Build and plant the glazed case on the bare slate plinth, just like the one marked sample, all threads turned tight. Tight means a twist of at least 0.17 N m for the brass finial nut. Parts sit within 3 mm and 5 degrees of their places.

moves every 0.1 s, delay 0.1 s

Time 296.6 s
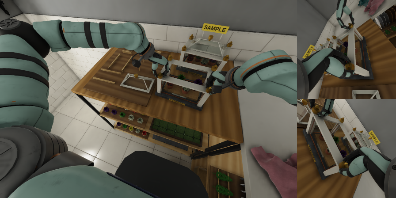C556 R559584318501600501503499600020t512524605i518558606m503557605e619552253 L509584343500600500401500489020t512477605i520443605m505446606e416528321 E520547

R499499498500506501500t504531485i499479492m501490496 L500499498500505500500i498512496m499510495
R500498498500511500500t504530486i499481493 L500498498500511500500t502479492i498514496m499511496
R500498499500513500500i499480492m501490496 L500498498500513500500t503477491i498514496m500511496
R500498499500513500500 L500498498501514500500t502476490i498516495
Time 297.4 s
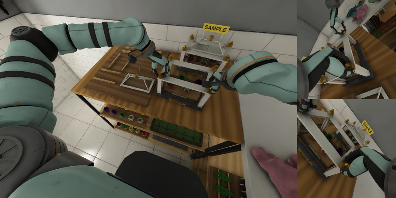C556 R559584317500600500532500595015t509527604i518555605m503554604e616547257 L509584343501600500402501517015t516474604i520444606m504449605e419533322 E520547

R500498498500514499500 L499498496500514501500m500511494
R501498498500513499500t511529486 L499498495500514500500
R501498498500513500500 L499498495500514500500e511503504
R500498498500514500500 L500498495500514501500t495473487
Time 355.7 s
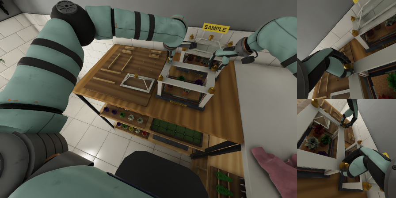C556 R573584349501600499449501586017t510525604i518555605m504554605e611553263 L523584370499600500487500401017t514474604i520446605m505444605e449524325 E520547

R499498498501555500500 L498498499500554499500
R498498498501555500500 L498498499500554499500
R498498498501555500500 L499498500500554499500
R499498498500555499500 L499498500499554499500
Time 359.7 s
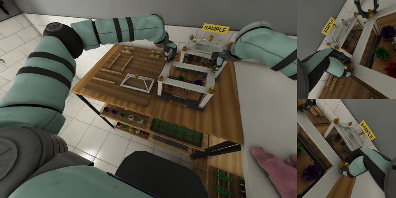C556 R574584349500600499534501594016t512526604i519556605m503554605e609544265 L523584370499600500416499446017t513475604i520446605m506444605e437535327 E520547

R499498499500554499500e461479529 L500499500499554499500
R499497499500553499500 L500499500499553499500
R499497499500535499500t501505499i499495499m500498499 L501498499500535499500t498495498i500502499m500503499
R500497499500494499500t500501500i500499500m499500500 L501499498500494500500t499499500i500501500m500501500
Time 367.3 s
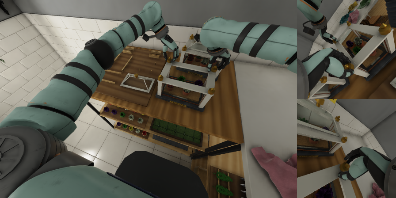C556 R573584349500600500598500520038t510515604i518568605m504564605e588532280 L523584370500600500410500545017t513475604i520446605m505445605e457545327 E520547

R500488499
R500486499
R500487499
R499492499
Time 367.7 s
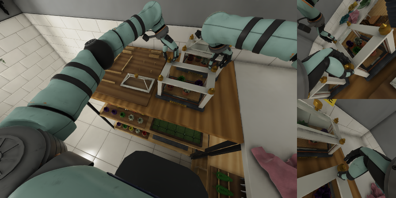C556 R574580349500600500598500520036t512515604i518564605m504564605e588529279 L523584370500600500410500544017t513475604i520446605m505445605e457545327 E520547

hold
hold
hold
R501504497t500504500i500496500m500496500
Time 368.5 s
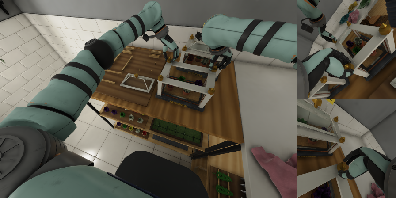C556 R574583348500600500598500520029t512519604i518560605m504560605e589530279 L523584370500600500410500544017t513476604i520446605m505445605e457545327 E520547

Rt500502500
Rt500506499i500496500m500498500
Rt500501500i500501500m500500501
Rt500499500i500500501 Lt497493498i500503499m500504498
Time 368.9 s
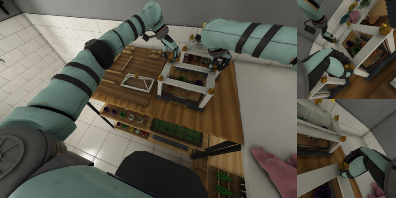C556 R574584348500600500598500520024t513522604i518558605m504559605e589531279 L523584370500600500410500544017t513476604i520446605m505445605e457545327 E520547

Ri500501500 Lt499498500i500501500m500501500
L499498499t500501500i500499500m500499500
Lt500502500i500499500m500499500
Lt499502500i500498500m500498500
Lt500502500i500498500m500498500
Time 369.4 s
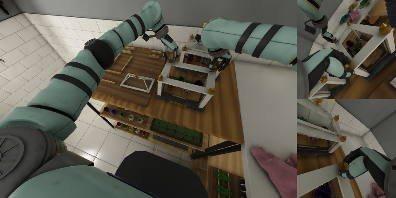C556 R574584348500600500598500520026t512520604i518559605m504560606e589531279 L523583370500600500410500545021t513477604i520444605m506443606e457545327 E520547

Rm500499499 Lt500503500i499498500m500498500
Lt500502500
Lm500499500
Li500499500
Lt500501500
L500499497
R500499499500497500500t500502500i500499500m500498500 L501499497500497500500t500497500i501503500m500504500e504506499
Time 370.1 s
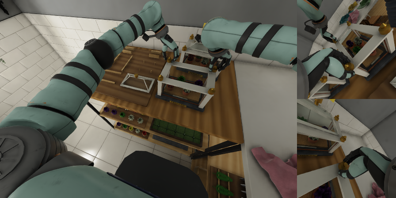C556 R574584348500600500598500520026t512520604i518559605m504559605e589531279 L523584370500600501411500545026t513480604i519441606m506441606e457545327 E520547

R499499499500480500500t500504500i500496500m500496500 L501499498500480500500t500495500i500506500m500506500
R499498498500465501500 L500499498500465500500
R499498497500474500500t500503500i500496500m500496500 L499499497500474499500t500498500i500505500m500504500
Rt500499500i501500500m500501500 Lt500497499i500502499m500502499
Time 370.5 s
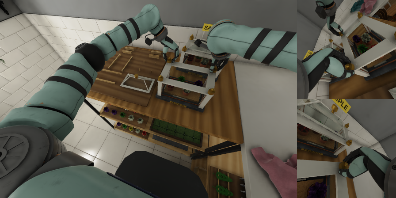C556 R574584348500600500587500550021t513523604i518557605m504555605e596534275 L524584370500600501401500513020t513477605i520445606m506445606e448548328 E520547

R500499499t500503499i500497499m500499500 L499499499t501492498i500503499m500504498
Rt501507498i500494498m500499499 Lt502488497i499503498m499505497
Rt501508498m500498499
R500498498500502500500t501504500i499497500m500499500 L499498498500502500500i499505498m500507497
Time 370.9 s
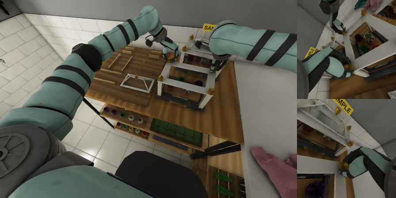C556 R574584348500600500585500553019t512524604i518556605m504555605e598535274 L523584370501600500401501510018t513476604i520446605m505446605e445548327 E520547

R500498499500510500500 L500498498500510500500i499506499m500506498
R499498499500519500500t501504499i499496499 L500498498500519500500
R499498498500523500500t501504499i500498499 L500498498500523501500t500490497
R500498498501522500500i500497499 L500498498501522501500
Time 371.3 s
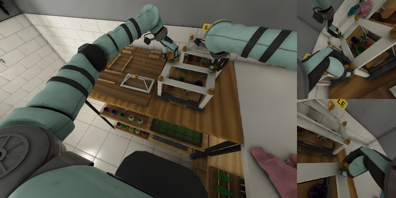C556 R574584348500600500594500535019t512524604i518556605m504555605e594533276 L523584370501600500404501530017t515476604i520446605m505446605e450548327 E520547

R500498498501513500500t501504499i500496499 L499498497501513500500
R500498498500504500500t502506499i500495499 L499498498500504500500
R500498498500501500500t501503500i500497500 Lt496490497
hold
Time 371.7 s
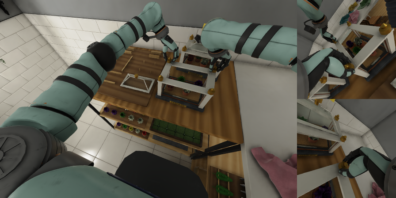C556 R574584348500600500598500519018t513524604i518556605m504554605e589531279 L523584370501600500411501545016t516475604i520446605m505446605e458547326 E520547

Ri499496499
Rt501504499i499495499m500498500 Lt495491497
hold
Rt501502500i500498500m500499500 Lt497495499i500503499m500503499
Rt500500501i501500500m500501500 Lt501500500i500500501m500501500
Rt500499500i500501500m500502500 Lt500501500i500499500m500499500
R499498499t500498500i500502500m500503500 Lt500501500i500498500m500498500
Rt500498499i500503500m500504500 Lt499502500i500498500m500497500
Rt500497500i500503500 Lt499503500i500497500m500497500
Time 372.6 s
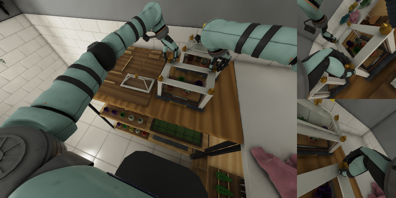C556 R574584348500600500598500519022t513522605i518558606m504555605e589531279 L523584370500600500410500545020t516477604i520444606m505445605e459547326 E520547

Ri500501500m500503500
L500498497t500501500
Lt499500500i500498500m500499500
Lt498500500
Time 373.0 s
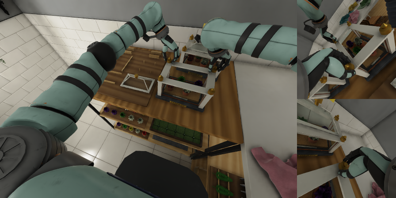C556 R574584348500600500598500519026t512520605i518560606m504559605e589531279 L524584370500600500411500545025t516480604i520442606m505442605e459547326 E520547

L499499498t498501500
R499499499 L499499499t498501500
R499499499500488500500 L499499500500488500500
R499499498500467500500 L499499499500467500500i500501499
R500499497500453500500t500507500i500494500m500495500 L498499498501453500500t499495500i500507500m500505500e450498504
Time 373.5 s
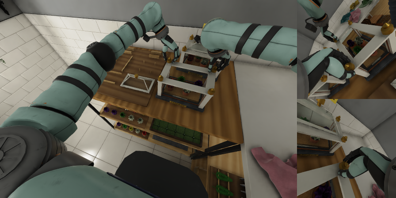C556 R573584348500600500596500527027t512520605i518559606m504559605e591532278 L523584371500600500407500538027t514480604i520440606m505441605e456547327 E520547

R500499497500448500500 L499498497501448500500i500506500
R501498498500457500500i500499500m500495500 L500498497500457499500i500503500m500505500
R501499499501478500500t500503499i499495499m500499500 L500499498500479498500t500496500i499499499m500501500
Rt501510497i499489497m500498499 Lt502491498i499506498m500504498
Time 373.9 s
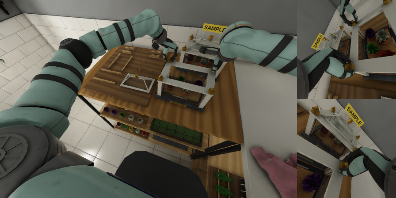C556 R573584348501600500557500582019t513525605i518559606m503555606e606539269 L523584371499600501405499469020t512477605i521445606m505445606e438543328 E520547

Rt502520492i499483495m500495498 Lt503480494i498511497m500509496
R498498499500503501500t503526488i499480492m500493496 L499499499500502500500t504472488i498516495m500514493
R498498499500508501500 L500499498500508500500t504474489
R499498499500512500500t503526489i500478492m501492497 L500499498500512500500t504473489i498516495
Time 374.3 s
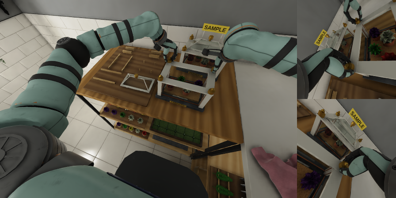C556 R574584348500600500554500584015t513527604i517557606m503554605e607540268 L523584370500600500406500466017t512475604i520446605m505446605e437543327 E520547

R499498499500513500500 L500498498500513500500t505474489m499513495
R499498498500514500500i500479493 L500498497500514500500
R499498498500514500500 L500498497500514500500
R499498498500513500500t506525489i497481493 L500499496500514500500t503476490m499511496
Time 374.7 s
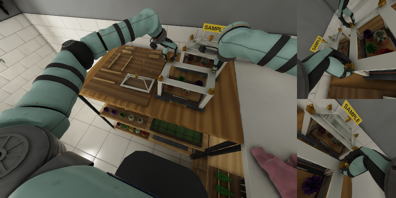C556 R574584347500600500571500571014t510527604i520555606m504554605e602537271 L523584370500600500401500487015t514475604i521446606m505448605e440546327 E520547

R499498498500513500500 L500499496500514500500t502477491i497515495m499509496
R500498498500514500500t509523491i498483494m500493497 L499499496500514500500t501479492i497514495m500508496
R500497497500514500500t510522491 L499499496501514501500t500480493i497513496m501507497
R500498497500514500500i499484494 L499499496501514501500t499481493m501506497
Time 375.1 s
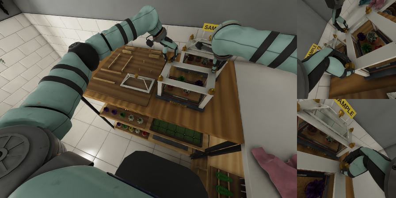C556 R573584347500600500582500557014t507527604i518555605m504554605e599535273 L523584370501600500400501505015t516474604i521445606m504449605e444547327 E520547

R500498497500514500500t511521492i498485495 L499499495500514500500t497482493
R500497497500514500500 L499499495500514500500
R499498497500513500500t512521492 L499499495500515501500t496481493i499515495
R499498497500514500500 L499499495500515501500t496479492i499516494m500508496
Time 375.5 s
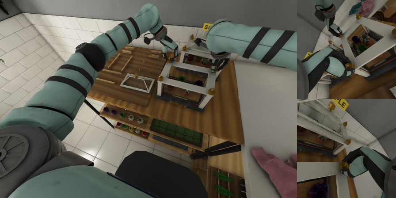C556 R573584347500600500592500539014t508527604i520555605m504554605e594533275 L523584370501600500403501525015t517474604i519444606m505448605e449548327 E520547

R499498497500514500500t513521492m500494498 L498499495501514501500
R499498497500511500500t508512497i498492498m500497499 L498498495501512501500t497488496i499509497m500504498
Rt501501500i500499500m500501500 Lt500499500i499500500m501501500
R499497498500502500500t500499500i500501500m500502500 Lt500501500i499498501m501499500
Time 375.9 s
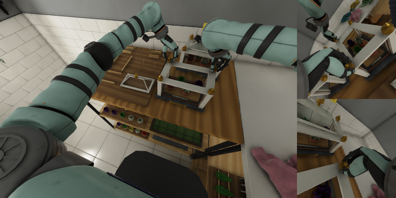C556 R573584347500600500598500521013t508528604i520555606m504553604e590531278 L523584370501600500410500543015t517474604i522446605m504448605e457547326 E520547

Rt500498500i500501500m500503500 Lt499502500i499497500m501498500
Rt501498499i499501499m500503500 Lt499502500i499497500m501498500
R500498498t501497500i499502499m500503500 Lt500502500i499497500m500498500
Rt502494500i499503499m500504500 Lt500503500i499496500m500497500
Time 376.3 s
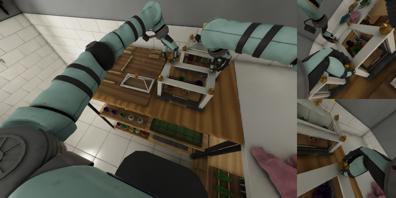C556 R573584347500600500598500519018t507525604i520558606m503556604e589531278 L523584370500600500410500544021t517477604i520443606m505444605e457547326 E520547

Rt503495501i498503500m500502501 Lm500498499
Rt504496501i498502500
Ri499499500 Lt499501500m500499500
Lt497501500i500501500
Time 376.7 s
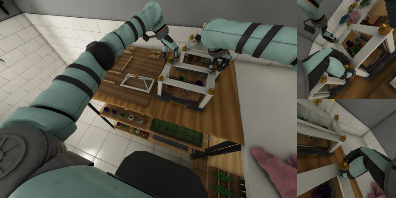C556 R574584347500600500598500519027t510520604i518561605m503559605e589531279 L523584370500600500411500545026t517479604i519439606m505442605e458547327 E520547

Rt501500500i500498500
Rt501500500 Lm501500500
Li501501500
Lt499500500
hold
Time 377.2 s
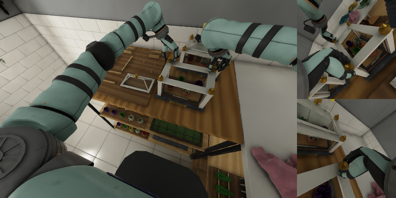C556 R574584347500600500598500519027t512519604i518559605m503559605e589531279 L523584370500600500411500545027t514480604i520440606m506441605e458547327 E520547

Lm500499500
R500498498 L500498497
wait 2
R499498499 L500499499
R499499500500496500500 L501499500500496500500
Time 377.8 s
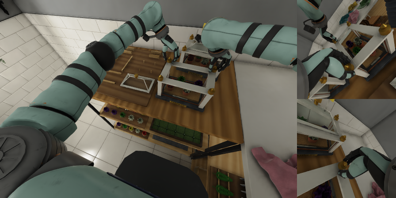C556 R574584347500600500598500519027t512519604i518559605m503559605e589531279 L523584370500600500411500545027t513480604i520440606m506441605e458547327 E520547

R499499500500477500500 L501499499500477500500
R499499498500457500500 L499499498500456500500e451500504
R499498497500448500500 L498499497500448500500
R500498497500446500500t500503500m500497500 L498499497501446499500t499498500i500504499m500502500
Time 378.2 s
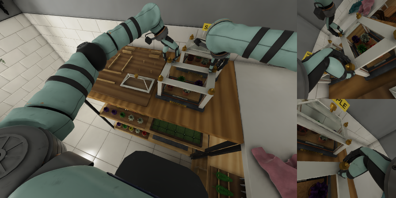C556 R573584348500600500586500551027t512519604i518559605m503559605e597535274 L524584370499600500401499511027t513480604i520441606m506440605e447547327 E520547

R501500498500445501500t500505500i500499500m500495500 L500499498501446499500t499496500i500506500m500505500
R501499498501449501500t500505500i500499500m500499500 L500499498500450498500
R500498499501469500500t500505500 L500498499500470498500t500496500i499499500m500505500
R499499499501489500500t500504500 L499498499500490499500t501500500i499501500m500501500
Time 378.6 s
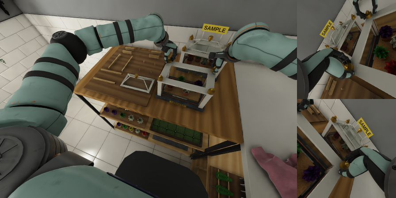C556 R573584348500600499522500597023t513523604i518560606m503557606e611544263 L523584370500600500423500436020t512478604i521445606m506444605e436537327 E520547

Rt500504500 Lt502488497i499506498m500504498
R498498499500501501500t501505498i499494499m500496499 L499499499500501500500t503482494i499510497m499507497
R499498499500506501500t502514495i499488497m500493498 L500499498500506500500t502480493i499511496m499509496
R500499499500511500500t502512496i499490498 L500498498500511500500t503480492i498512496
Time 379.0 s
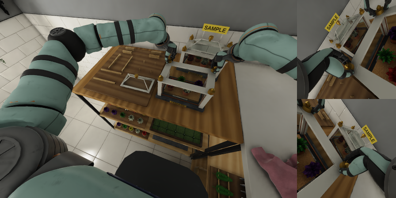C556 R573584347500600500513500599019t512526605i518559605m503558606e612545262 L523584370500600500429500430017t512476604i520446605m505446605e437536327 E520547

R499498499500513500500t502515494i500489497m501493497 L500498498500513500500t503479492m500509496
R500498498500514500500t503518493i500488496m501493497 L500498498500514500500t502480493i498513496
R500498498500514500500t505521492i499487496m501492497 L500498498500514500500t501479492m500509496
R500498498500513500500t506524490i499485495m500490496 L501498497500513500500t501475490i498516495m500510496
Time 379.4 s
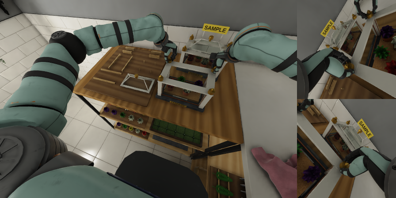C556 R573584347500600500532500595016t510527604i518557605m504556605e611543264 L523584370500600500417500444016t514475604i520445605m505447604e436539327 E520547

R501498498500513500500t507526488i498484495m500489496 L501498496500513500500t500473488i498517494m500511495
R501498498500514500500t509528487i499483494 L501498496500514500500t499471487i497518493m500511495
R501498497500514499500i498484494 L501498496500514500500t498472487
R501497497500514499500t511528487 L501498496500514500500
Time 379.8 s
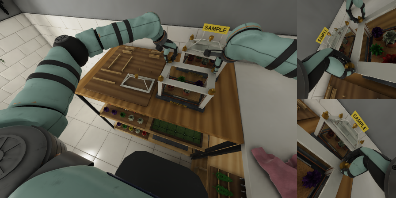C556 R573584347500600500550500586015t507528603i519555605m503557605e608541266 L523584370501600500407501462015t517474604i521445605m504447604e437542327 E520547

R502498497500514500500 L502498496500514501500
R502498497500514500500t512527487m500488495 L501498496500514501500t495473488i498519493m501511495
R502498496500514500500 L501498495500514500500
R502497496500514500500t514528486 L501498495500514500500
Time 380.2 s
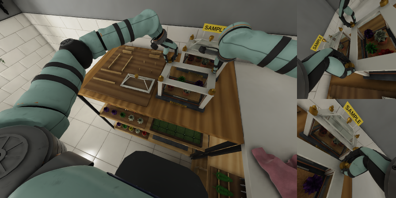C556 R573584347500600500567500574015t507528603i519555605m503557605e604539269 L523584370501600500402501482014t518473604i519445605m504448604e439544327 E520547

R501497497500514500500 L501498495500515501500t493473488
R501498497500514500500i498482493m501491496 L501498495500515501500
R501497497500514500500 L501498494500514501500
R501497497500514500500 L501499494500514501500t492474488
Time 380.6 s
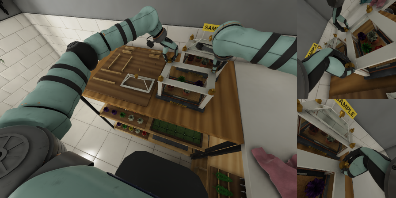C556 R573584347500600500581500559014t508529603i519557605m503554604e600537272 L523584370501600501400501503014t518473604i520445606m504448604e443546327 E520547

R501497497500514500500t515527486i497481493m501492497 L501498494500515501500
R502498496500514500500 L501498494500515501500t491474487
R502498496500515500500 L501499494500514501500
R502497495500515500500 L500498493500514501500t490473487
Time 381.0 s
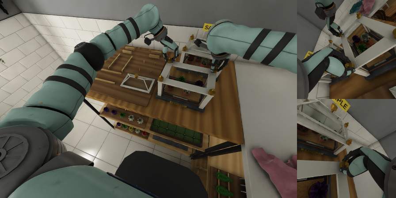C556 R573584347500600500591500542014t513528603i521556605m503555605e596534274 L524584370501600501403501523014t518473604i520445606m503449604e449547326 E520547

R502497495500514500500 L500498493500515501500
R502497495501513500500t507521491i497485495m501493498 L500498493500514501500t495479492i498515495m501508496
R502497495500509500500t502507498i498495499m500497499 L499498493500509501500t496493498i500505499m501502499
Rt500499500i500501500m500501500 Lt500501500i500499500m500499500
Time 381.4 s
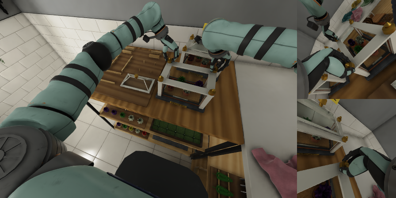C556 R573584346500600500597500522014t513528604i521556605m503555605e591532277 L524584369501600500409501541014t518473604i520444606m503449604e456547326 E520547

Ri500502500m500501500 Lt499501500m500498500
Rt501500500i500502500m500503500 Lt499502500i500498500m500497500
Rt500499499i500502500m500503500 L499498497500501501500t499501500i500497500m500498500
R500500500500500500500t500498500i500502500m500503500 L500499499t500503500i500496500m500497500
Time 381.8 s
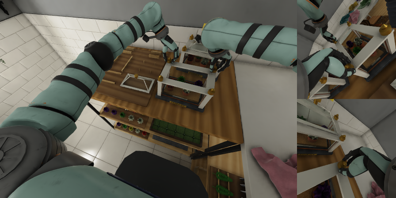C556 R573584347500600500598500519019t514525604i521559605m503556605e590531279 L523584369501600500410500544019t518476604i520443606m503446605e456547327 E520547

Rt500498499i500502500m500501500 Li500498500m500497500
Ri500501500 Lm500498500
Rt500499500i500498500 Lt498502500m501498500
Rt500497501i498497500 Lt498501500m501499500
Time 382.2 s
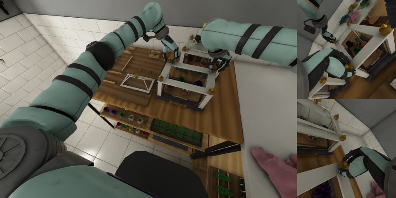C556 R573584347500600500598500519023t513523603i521561605m503558605e590532278 L523584370500600500411500545025t518479604i520440606m503443605e458546326 E520547

Rt500497501i498498500 Lt497501500m501499500
Rt500497501i498500500m500501500 Lt497501500m501499500
Lt497501500m501499500
Ri499500500
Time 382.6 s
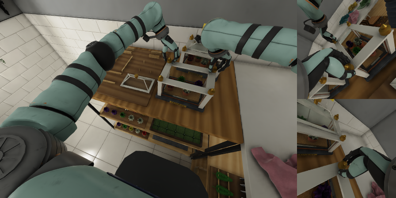C556 R574584347500600500598500519026t513520604i519559605m503559605e590532279 L523584370500600500411500545026t515480604i520440606m504442605e458547327 E520547

Lm501499500
R499498500 L500499499t499500500
R499498501500496500500 L500499501500497500500
R499499500500479500500 L500499501500479500500i500501499e476501503
R500499499500461500500 L499499499501460500500
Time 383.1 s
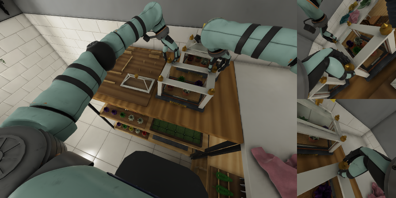C556 R573584348500600500598500522027t513520605i518559605m503559605e590532279 L524584370500600500410500543027t513480604i520440606m505441605e458546327 E520547

R499498498500453500500 L498498497501453500500
R500498497501451500500t499500500 L498498497500451499500
R501499497501451501500 L499499497500451499500
R501499498500451501500t499503500i499500500m501498500 L500498497500452499500t500498500i500501500m500502500
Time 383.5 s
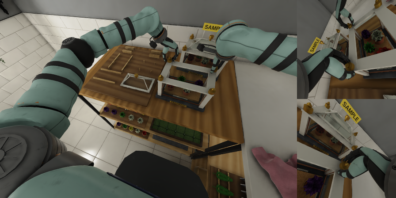C556 R573583347501600500563500577027t513520605i518559605m503559605e605540269 L523584370499600500403499477027t513480604i520441605m505441605e439542327 E520547

R501499498500451501500t500505500m501495501 L500498497500452499500t500496500i500506500m500508500
R500499498500454501500t500505500m501500500 L500498498501454499500i500508501m500504501
R500498499501472501500t500505500m500501500 L500498499501471499500t500497500i500499500m500502500
R499498499501491501500t500504500 Lt500497500i500496500m500498500
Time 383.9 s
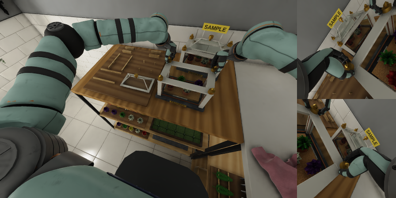C556 R573584347501600499495501600023t513524605i517560605m504558606e613547261 L523584370500600500443500418020t513478604i520444605m505445605e438532327 E520547

Ri500498500m500498500 Lt501490497i499505498m500506497
R498498499500501500500t501513496i500490498m500493499 Lt502479493i499513497m499512496
R499499499500506500500t503523490i500483495m500490497 L500499499500506500500t502478492i498514496m499513495
R500499499500511500500t504526488i500483494m500490496 L500498499500511501500t502481493i498511497m500510496
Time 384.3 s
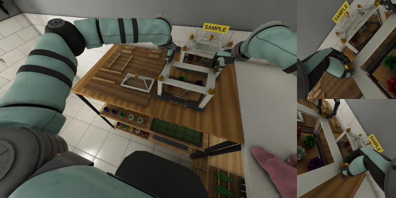C556 R573583347500600500487500599019t512526605i517558605m504558606e614547260 L523584370501600501450501414017t513475604i520445605m505446605e440532327 E520547

R500498499500513500500t503524490i499485495m500490496 L500498498500513500500t503480493i498511497
R500498499500513500500t502521492i499487496m500491497 L500498498500514500500
R501498499500514500500t501523490i499485495m501490496 L500498498500514500500t501477491i499514496m500511496
R502498499500514500500t502522491i499487496m501490497 L501498497500513500500t500474489i498516495m499512495
